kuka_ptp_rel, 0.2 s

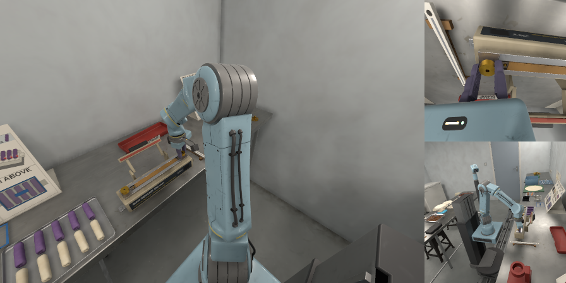R joints 49 16 33 115 -27 60 -46, 443 -152 81, 0 0 -100, -34 94 0, 25. Torso joints 401. Base. Camera -2 121 551, 53 -58 -62, -74 -68 0

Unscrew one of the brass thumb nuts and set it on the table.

PTP_REL {A1 3.96, A2 0.43, A3 4.37, A4 0.42, A5 -2.17, A6 0.42, A7 -20.26}
GRIP(0.0)
